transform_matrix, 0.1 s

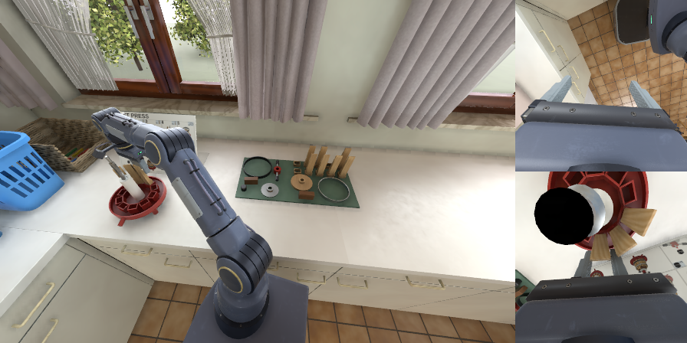R 598 -434 150, 0 0 -100, 99 -13 0, 33. L 450 162 384, -1 0 -100, -97 26 1, 110. Base. Head -74 46. Camera -4 -78 663, 19 -67 -72, -96 -28 0
right matrix: 0.135 0.991 -0.001 0.598 0.991 -0.135 0.000 -0.434 0.000 -0.001 -1.000 0.150; gripper: 0.033
left matrix: -0.259 -0.966 -0.008 0.450 -0.966 0.259 -0.002 0.162 0.004 0.007 -1.000 0.384; gripper: 0.110
base: 0.000 0.000 0.000
head: -1.292 0.804

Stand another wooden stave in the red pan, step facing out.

right matrix: 0.135 0.991 0.000 0.597 0.991 -0.135 0.000 -0.447 0.000 0.000 -1.000 0.164
left matrix: -0.259 -0.966 -0.007 0.451 -0.966 0.259 -0.002 0.162 0.003 0.007 -1.000 0.384
head: -1.290 0.804
